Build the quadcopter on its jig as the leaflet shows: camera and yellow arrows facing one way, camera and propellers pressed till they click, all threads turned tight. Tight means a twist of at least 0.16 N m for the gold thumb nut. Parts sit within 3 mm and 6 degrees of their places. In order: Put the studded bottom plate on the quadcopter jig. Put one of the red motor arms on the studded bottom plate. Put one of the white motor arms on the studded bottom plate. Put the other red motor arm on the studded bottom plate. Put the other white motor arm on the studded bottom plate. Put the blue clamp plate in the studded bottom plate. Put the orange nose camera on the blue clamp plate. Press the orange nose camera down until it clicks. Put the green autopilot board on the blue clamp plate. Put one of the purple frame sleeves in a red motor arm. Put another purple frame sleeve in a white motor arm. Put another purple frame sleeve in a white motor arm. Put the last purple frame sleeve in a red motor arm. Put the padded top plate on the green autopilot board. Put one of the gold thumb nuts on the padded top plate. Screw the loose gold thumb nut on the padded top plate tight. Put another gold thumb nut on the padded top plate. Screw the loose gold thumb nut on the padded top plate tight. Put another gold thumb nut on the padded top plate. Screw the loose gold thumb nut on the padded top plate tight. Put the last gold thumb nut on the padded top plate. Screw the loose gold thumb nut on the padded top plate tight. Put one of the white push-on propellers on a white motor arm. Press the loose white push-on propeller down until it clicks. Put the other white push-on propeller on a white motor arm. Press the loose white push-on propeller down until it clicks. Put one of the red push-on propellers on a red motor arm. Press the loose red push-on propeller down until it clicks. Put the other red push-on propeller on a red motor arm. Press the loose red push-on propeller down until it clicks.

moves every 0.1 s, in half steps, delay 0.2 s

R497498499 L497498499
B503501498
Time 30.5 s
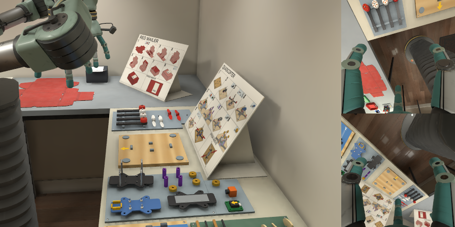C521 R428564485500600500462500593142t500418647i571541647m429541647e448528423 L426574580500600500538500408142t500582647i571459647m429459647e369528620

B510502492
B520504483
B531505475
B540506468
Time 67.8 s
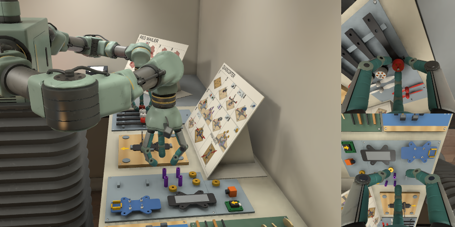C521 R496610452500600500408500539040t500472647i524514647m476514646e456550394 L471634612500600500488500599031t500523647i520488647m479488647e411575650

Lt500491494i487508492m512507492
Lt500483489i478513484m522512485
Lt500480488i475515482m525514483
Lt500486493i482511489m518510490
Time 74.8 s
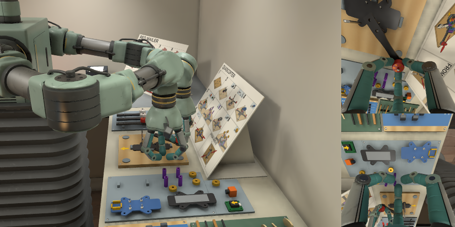C521 R497610452500600501408500539014t500484633i513507632m488507633e456550394 L509622507500600500561500580022t500519646i516491646m483491646e470565566

hold
Lt500486493i485511491m515511491
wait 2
L498508501
L498524501
L496542502
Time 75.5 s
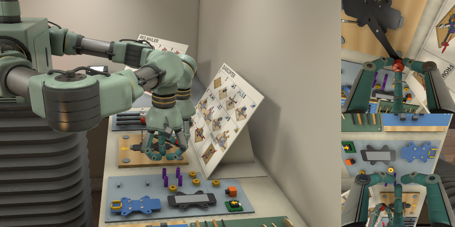C521 R497610452500600501408500539014t500484633i513507632m488507633e456550394 L509623507500600500561500580022t500519646i516491646m483491645e470566566

L496552502
L496550502e492542489
L497540504
L497526504500498500500
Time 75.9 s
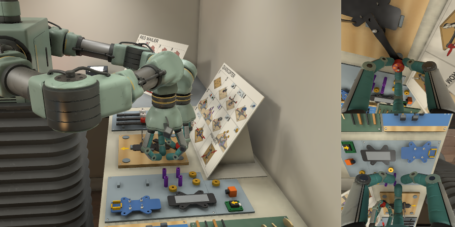C521 R497610452500600501408500539014t500484633i513507632m488507633e456550394 L509629507500600500561500580022t500519646i516491646m483491645e470569565

L498512505500494500500t500488494i487508493m512508493
L500502504t500496498i495503498m505503498
Lt500501500i501500500m499500500
L499496503t500502500i502499500m498499500
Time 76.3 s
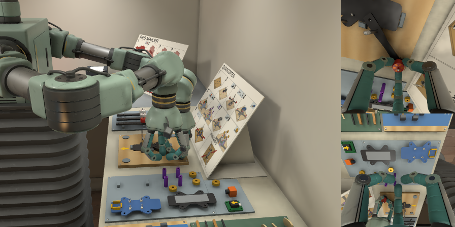C521 R497610452500600501408500539014t500484633i513507632m488507633e456550394 L509634507500600501560500580022t500519646i516491646m483491646e469574565

Lt500502500i502499500m498499500
hold
Lt500501500
Lt500501500i502499500m499499500
Lt500501500i502498500
Lt500501500m499498500
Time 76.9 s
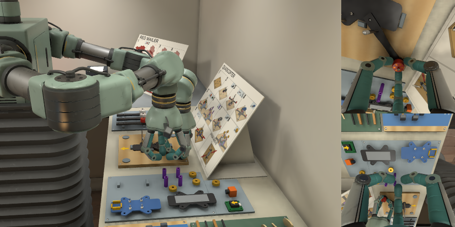C521 R497610452500600501408500539014t500484633i513507632m488507633e456550394 L510634507500600501559500581028t500523646i519490646m480490646e469574564

hold
Lt500501500
Li501500500
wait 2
L496478505t500501500i501499500m499499500
L492456514500496500500
L481434540500490500500
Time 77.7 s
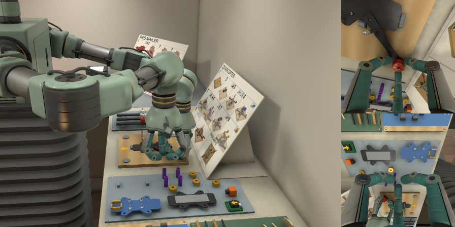C521 R497610452500600501408500539014t500484633i513507632m488507633e456550394 L510634507500600501559500581033t500524646i521488646m479488646e469574564

L469426572500484500500
L455434609500476500500
L445448633500470500500
L438464645500466500500
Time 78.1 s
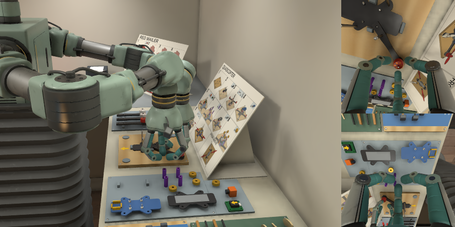C521 R497610452500600501408500539014t500484633i513507632m488507633e456550394 L508627511500600501555500583035t500525646i522487646m478487646e470570571

L437476651500466500500
L435486652498466501500
L433494653500464500500
L434500655501464502500
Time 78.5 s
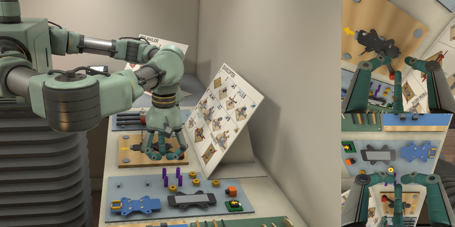C521 R497610452500600501408500539014t500484633i513507632m488507633e456550394 L500620532500600500541500591035t500525646i522487646m478487646e466568594

L434504655501464502500
L434506655501466502500
L436510654500466500500
L435514652500466500500
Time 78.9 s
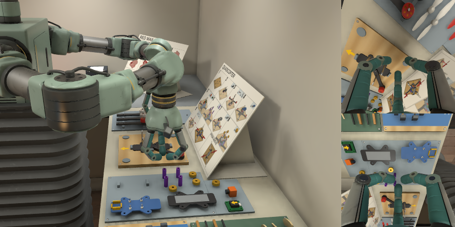C521 R496610452500600501408500539014t500484633i513507632m488507633e456550394 L490620556500600500522500597035t500525646i522487646m478487646e455570617

L437516651500464500500
L438518641500466500500
R498498501 L445520628500470500500
L455520602501478502500
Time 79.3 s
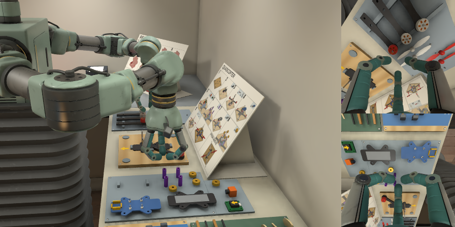C521 R496610452500600501408500539014t500484633i513507632m488507633e456550394 L480622580500600500504500600035t500525646i522487646m478487646e438571636

L470518574501484502500
L482512542
L490506519
hold
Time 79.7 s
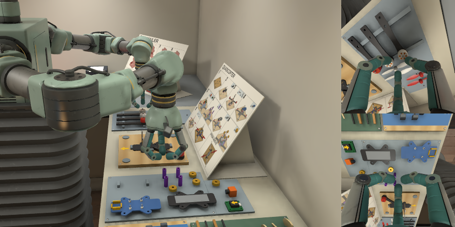C521 R496610452500600500408500539014t500484633i513507632m488507633e456550394 L473625598500600500490500599035t500525646i522487646m478487646e422571646

hold
L497498499
hold
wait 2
L499498498
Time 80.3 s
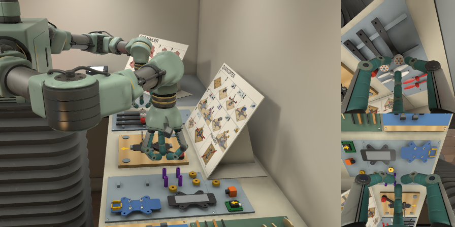C521 R497610452500600500408500539014t500484633i513507632m488507633e456550394 L472626600500600500488500599035t500525646i522487646m478487646e420571648

L500498496
hold
L499498498
hold
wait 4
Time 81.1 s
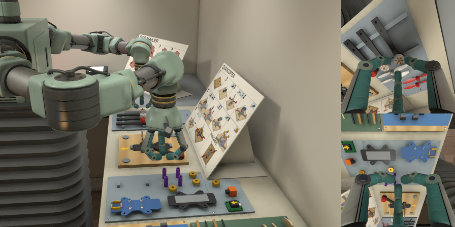C521 R497610452500600500408500539014t500484633i513507632m488507633e456550394 L472627600500600500488500599035t500525646i522487646m478487646e420571647

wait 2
L498514501499498498500
L501530502
L501540502
L501538502
L498526501
L498514501
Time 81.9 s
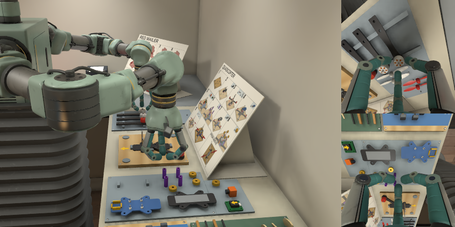C521 R497610452500600500408500539014t500484633i513507632m488507633e456550394 L472630600500600500487500599035t500525646i522487646m478487646e419573647

hold
Lt500497500i497502500m502502500
Lt500489500i490506500m509506500
hold
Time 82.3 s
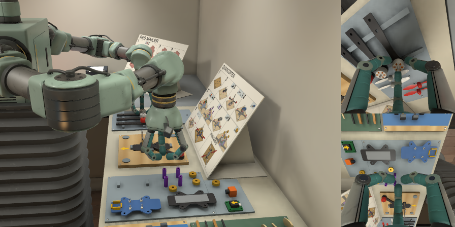C521 R497610452500600500408500539014t500484633i513507632m488507633e456550394 L472634600500600500487500599035t500525646i522487646m478487646e419575647

Lt500495500i496502500m504502500
Lt500494496i490506494m509505495
Lt500486492i481511487m518511488
Lt500481488i474515481m525515482
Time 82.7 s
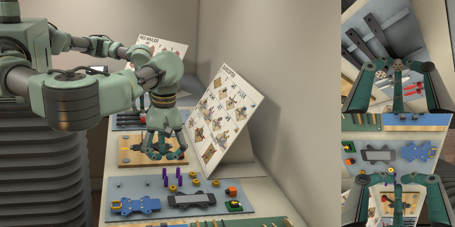C521 R496610452500600500408500539014t500484633i513507632m488507633e456550394 L472634600500600500487500599024t500519647i518490648m482490647e419575647

Li476514483m524513484
Li477513485
Lm523513485
Lt500482491
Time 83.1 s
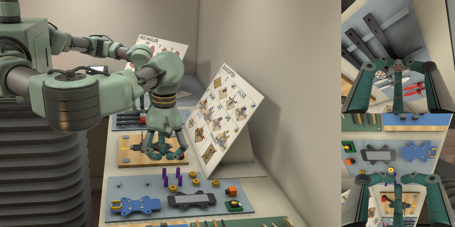C521 R497610452500600500408500539014t500484633i513507632m488507633e456550394 L472634600500600500487500599021t500519645i516491646m483491645e419575647

hold
hold
L499476498
L498454492500506500500
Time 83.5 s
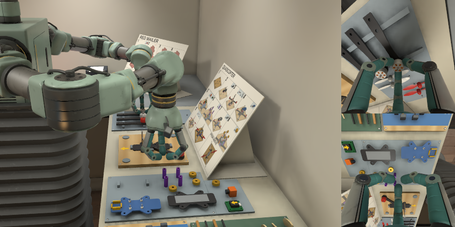C521 R497610452500600500408500539014t500484633i513507632m488507633e456550394 L472634600500600500487500599021t500519645i516491646m484491646e419575647

L495430466500522500500
L494420435500544500500
L491426400500568500500
L489438376502584499500
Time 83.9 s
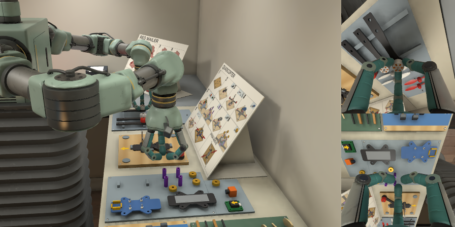C521 R497610452500600500408500539014t500484633i513507632m488507633e456550394 L472627598500600500492500600021t500519645i516491646m484491646e420573647

L489452363502594499500
L488464356502598499500
L487474355501600502500
L487482355501600502500
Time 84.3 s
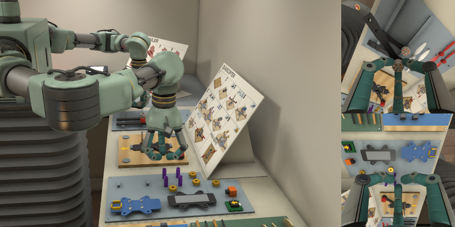C521 R497610452500600500408500539014t500484633i513507632m488507633e456550394 L471618580501600500535500593021t500519645i516491646m484491646e432568641

L488486354501600502500
L488490354500600500500
L488494354500600500500
L487496355500600500500
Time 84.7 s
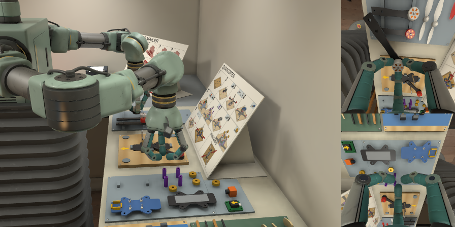C521 R497610452500600500408500539014t500484633i513507632m488507633e456550394 L469615557500600501579499562021t500519645i516491646m484491646e449565626

L487500355500600500500
L487502355500600500500
L487506355500600500500
L488508356500600500500
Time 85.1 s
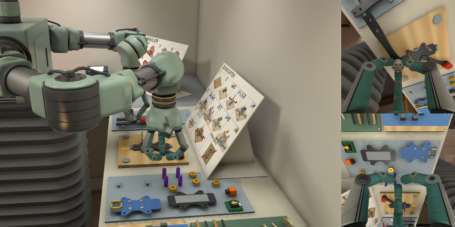C521 R497610452500600500408500539014t500484633i513507632m488507633e456550394 L468615534500600501599500512021t500519645i516491646m484491646e463561606

L488510365500594500500
L489512380500584500500
L491516409500564500500
L494518439498544501500
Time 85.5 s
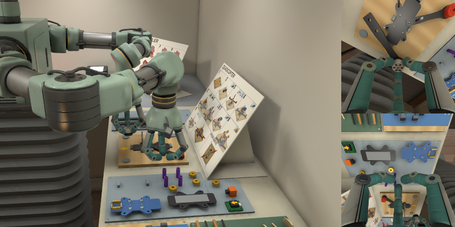C521 R497610452500600501408500539014t500484633i513507632m488507633e456550394 L466617511500600501592500460021t500519645i516491646m484491646e470558583

L494514469
hold
L496500497
Li477514485
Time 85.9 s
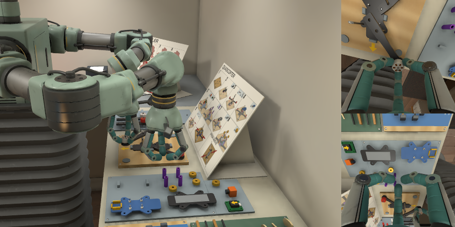C521 R497610452500600501408500539014t500484633i513507632m488507633e456550394 L466620501500600501579501439021t500519645i516491646m484491646e471557571

hold
hold
hold
hold
L497496504
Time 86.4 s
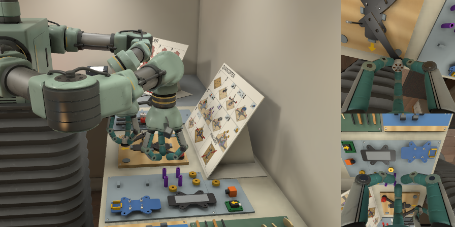C521 R497610452500600501408500539014t500484633i513507632m488507633e456550394 L466620501500600501579500439021t500519645i516491646m484491645e471557570

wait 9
L497498504
Lm523514484
L496500505499498498500
hold
L497504504499496498500
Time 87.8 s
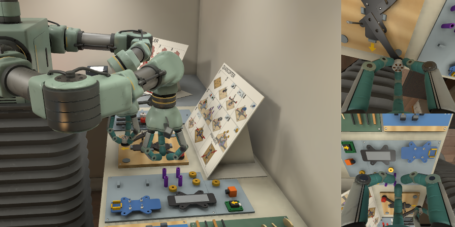C521 R497610452500600501408500539014t500484633i513507632m488507633e456550394 L466620501500600501579500439021t500519645i516491646m484491645e471557571

L497506504
L499508503
L498508501500500500500
L498510501
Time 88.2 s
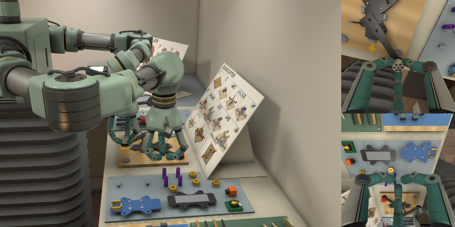C521 R497610452500600501408500539014t500484633i513507632m488507633e456550394 L465621502501600500580499440021t500519645i516491646m484491645e471558571

L496510502
hold
hold
hold
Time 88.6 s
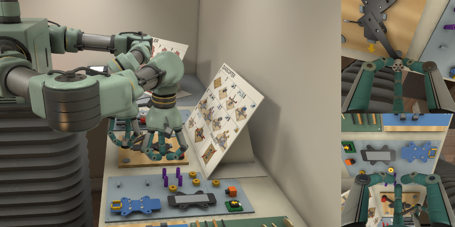C521 R497610452500600501408500539014t500484633i513507632m488507633e456550394 L465623501501600500580500440021t500519645i516491646m484491645e471559571

hold
L498510501
L498526501
L498544501
L496554502e494548501
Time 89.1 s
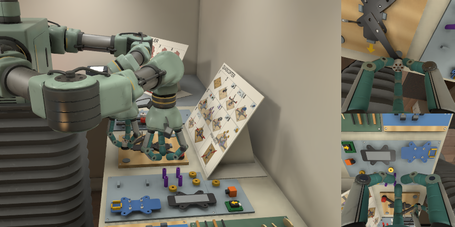C521 R497610452500600501408500539014t500484633i513507632m488507633e456550394 L465624502501600500580500440021t500519645i516491646m484491645e471560571

L496550502
L496540502
L500524500500496500500
L502512499500492500500t500486493i483511490m517511489
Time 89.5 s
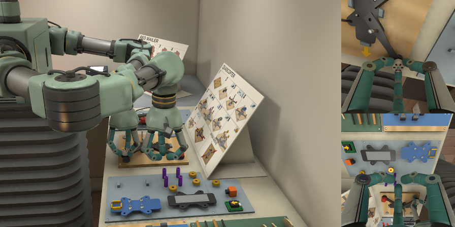C521 R497610452500600501408500539014t500484633i513507632m488507633e456550394 L465632502501600500580500440021t500519645i516491646m484491645e470566571

L502502499t500495498i494504497m506504497
Lt500501500i501500500m499500500
Lt500502500i502499500m499499500
Lt500502500i502499500m498499500
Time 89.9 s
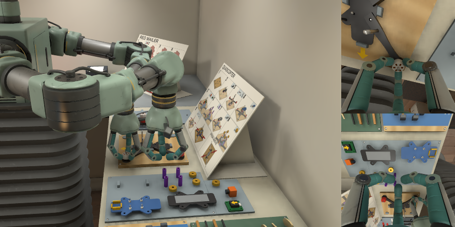C521 R497610452500600501408500539014t500484633i513507632m488507633e456550394 L466634501500600500582500442023t500520646i517491646m483491645e470568571

hold
L498498501t500501500
hold
Li501499500m499499500
Lt500501500i502498500
Lt500502501m498499501
hold
Lm499499501
L497488504500502500500t500501500i501499500m499499500
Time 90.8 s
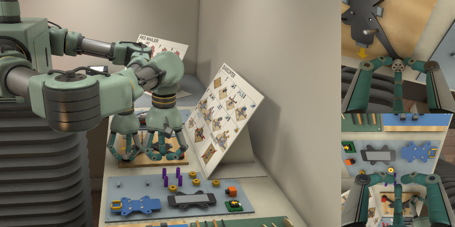C521 R497610452500600501408500539014t500484633i513507632m488507633e456550394 L466634501500600501582500443031t500524646i521488646m480489646e470568571

L498470508500506500500m499499500
L500452525500524500500t500501500
L504442548500552500500
L506444574500580500500
L508452594500600500500
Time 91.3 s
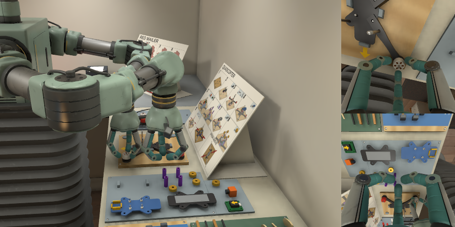C521 R497610452500600501408500539014t500484633i513507632m488507633e456550394 L466631502500600501580500440034t500525647i522487646m478488646e470566571

L509464604500612500500
L508472610500618500500
L508478610501620502500
L508482610501620502500
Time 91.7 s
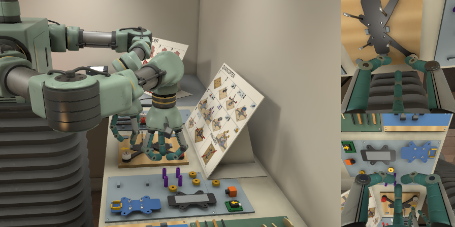C521 R497610452500600501408500539014t500484633i513507632m488507633e456550394 L467624514501600500544500410035t500525647i522487646m478488647e470555584

L509486609501620502500
L509490609500622500500
L508494610500622500500
L508496610500622500500
